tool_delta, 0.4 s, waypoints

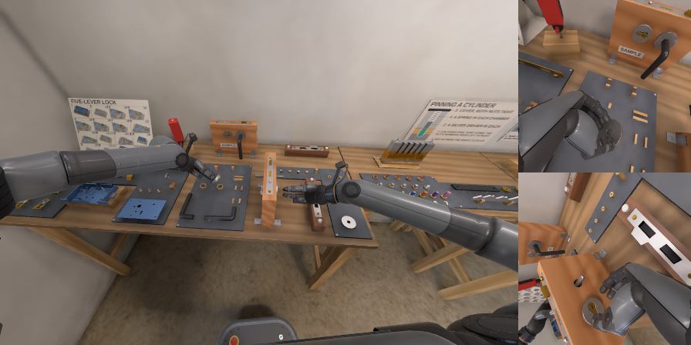R 105 494 397, -100 -2 5, 0 89 46, 38, tips 17 19 124, 26 74 124, 6 74 124, -13 40 66. L -201 526 501, 70 70 -14, 42 -56 -72, 24, tips 16 -27 123, 26 -70 125, 6 -66 122, -14 -42 56. Base. Camera 613, 0 71 70, 100 0 0

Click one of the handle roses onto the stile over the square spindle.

R500500500500500500501t500500500i500500500m500500500r500500500 L527535526460538487486t502487496i499512497m500500500r500500500
